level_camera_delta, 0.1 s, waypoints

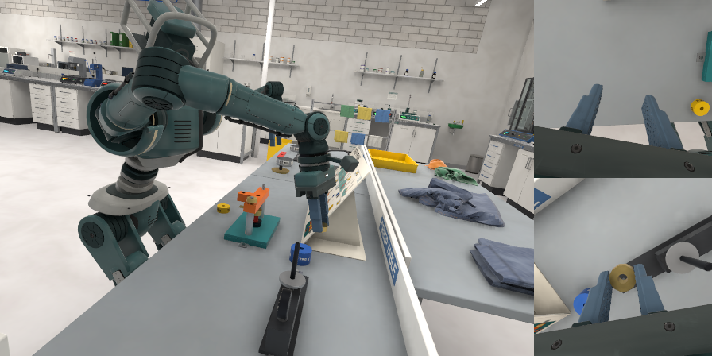R 149 272 626, 23 96 -13, -52 1 -85, 27. L 60 213 1252, 15 99 -8, -47 0 -88, 48. Base. Camera 448, 3 28 96, 99 -11 0

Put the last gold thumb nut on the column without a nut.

R463476609500493500495 L500500500499500499500 B500500500
